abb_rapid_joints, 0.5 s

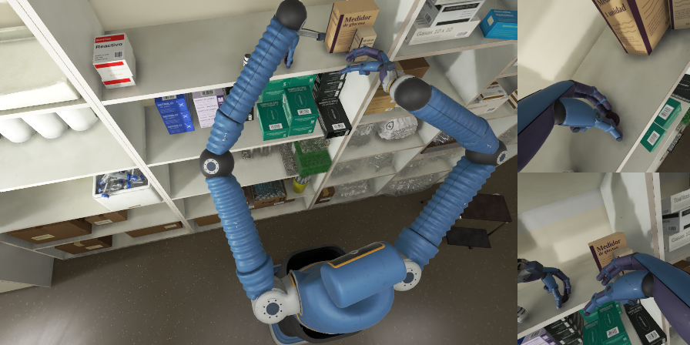R joints 130 46 -72 107 -109 81 -57, 609 -124 1774, 59 68 -42, 78 -61 11, 52, tips 15 8 144, 24 75 142, 6 75 142, -9 31 70. L joints 124 14 -72 57 88 -100 29, 756 20 1697, -5 2 -100, -95 30 6, 44, tips 15 -12 144, 24 -71 142, 7 -71 142, -9 -31 71. Torso joints 472. Camera -21 311 2400, 44 -11 -89, -21 -98 2
T_ROB_R: MoveAbsJ [130.3,45.7,-72.0,106.7,-108.6,81.0,-56.9], vmax, fine, tool0;
T_ROB_R: g_MoveTo 52.1;
T_ROB_R: Set_thumb [14.9,7.8,143.9];
T_ROB_R: Set_index [23.8,74.9,141.9];
T_ROB_R: Set_middle [6.0,74.8,142.2];
T_ROB_R: Set_ring [-8.8,31.2,70.4];
T_ROB_L: MoveAbsJ [124.2,14.3,-71.5,57.0,87.8,-99.9,28.8], vmax, fine, tool0;
T_ROB_L: g_MoveTo 44.1;
T_ROB_L: Set_thumb [14.6,-12.0,144.3];
T_ROB_L: Set_index [23.6,-70.8,142.2];
T_ROB_L: Set_middle [6.6,-71.3,141.8];
T_ROB_L: Set_ring [-8.6,-31.3,70.8];
Set_torso [472.5];

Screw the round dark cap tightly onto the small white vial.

T_ROB_R: MoveAbsJ [130.3,45.7,-71.9,106.7,-108.6,81.0,-56.9], vmax, fine, tool0;
T_ROB_R: g_MoveTo 52.0;
T_ROB_R: Set_thumb [14.9,8.1,143.4];
T_ROB_R: Set_index [23.6,74.7,141.9];
T_ROB_R: Set_ring [-8.8,31.2,70.2];
T_ROB_L: MoveAbsJ [124.2,14.3,-71.6,56.9,87.8,-100.0,28.7], vmax, fine, tool0;
T_ROB_L: g_MoveTo 22.6;
T_ROB_L: Set_thumb [14.6,-23.4,144.3];
T_ROB_L: Set_index [23.7,-58.6,142.3];
T_ROB_L: Set_middle [6.6,-59.8,141.8];
T_ROB_L: Set_ring [-8.6,-31.3,71.0];
